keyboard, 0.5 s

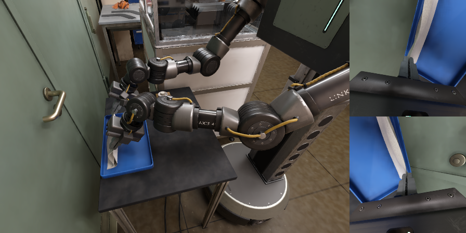R -258 493 549, -56 81 -17, -79 -58 -17, 2. L -214 493 364, -59 81 -7, 78 59 21, 2. Base. Camera 594, 0 69 72, 100 0 0

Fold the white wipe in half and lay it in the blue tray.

R> d48 f42 w11 i2 l8 L> d48 f42 w12 i2 l9
